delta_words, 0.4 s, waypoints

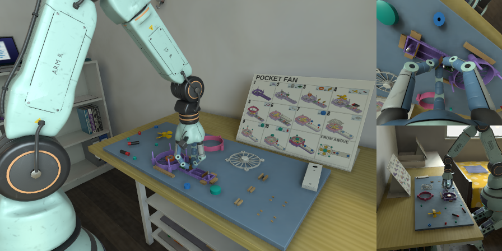R -13 392 650, 0 100 1, -73 -1 68, 11, tips 0 -10 145, 13 8 147, -13 8 147. Base. Camera 441, -2 37 93, 100 6 0

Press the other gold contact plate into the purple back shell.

R right 4 up 6 near 2 tipaway 0 open 1t500500500i501500500m500500500 B500500500
